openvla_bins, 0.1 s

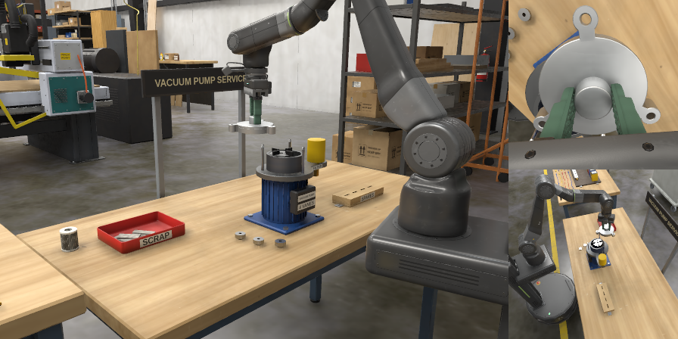R 4 -151 1398, -1 97 25, -25 -25 94, 35. Base. Camera 514, 0 -97 -25

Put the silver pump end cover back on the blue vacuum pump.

145 129 122 128 128 128 55 128 128 128
